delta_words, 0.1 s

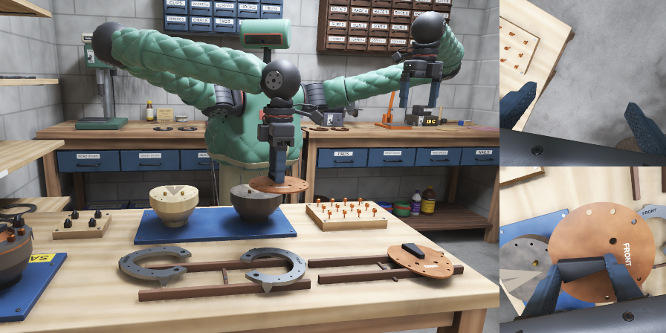R 66 209 789, 0 100 0, 14 0 -99, 53. L 497 57 1061, 0 100 0, 90 0 43, 110. Base. Camera 1198, 1 24 97, 100 -2 0

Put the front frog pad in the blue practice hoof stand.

R left 13 down 8 away 36 close 6 L right 0 B500500500
